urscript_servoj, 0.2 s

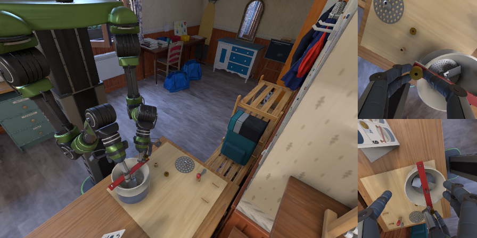R joints -15 10 135 -15 -110 -166, 459 -143 1066, -5 1 -100, -99 15 5, 105, tips 0 -62 146, 12 60 147, -12 60 147. L joints -27 5 124 21 -98 150, 432 9 978, -1 7 -100, 42 -91 -7, 21, tips 0 19 144, 12 -19 146, -12 -18 146. Torso joints 651. Base. Camera 868 -329 1654, -47 63 -62, 77 64 7
servoj([-0.2664, 0.1831, 2.3641, -0.2615, -1.9236, -2.8990]) # right
rq_move(43) # right
set_thumb([0.000, -0.062, 0.146]) # right
set_index([0.012, 0.060, 0.147]) # right
set_middle([-0.012, 0.060, 0.147]) # right
servoj([-0.4704, 0.0888, 2.1558, 0.3614, -1.7072, 2.6135]) # left
rq_move(213) # left
set_thumb([0.000, 0.019, 0.144]) # left
set_index([0.012, -0.019, 0.146]) # left
set_middle([-0.012, -0.018, 0.146]) # left
set_torso([0.651])
set_base([0.000, 0.000, 0.0000])

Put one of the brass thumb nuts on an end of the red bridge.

rq_move(83) # right
set_thumb([0.000, -0.050, 0.146]) # right
set_index([0.012, 0.048, 0.147]) # right
set_middle([-0.012, 0.048, 0.147]) # right
servoj([-0.4653, 0.1114, 2.1761, 0.3642, -1.7482, 2.6284]) # left
rq_move(205) # left
set_thumb([0.000, 0.020, 0.144]) # left
set_index([0.012, -0.021, 0.146]) # left
set_middle([-0.012, -0.020, 0.145]) # left
set_base([0.000, 0.000, -0.0001])
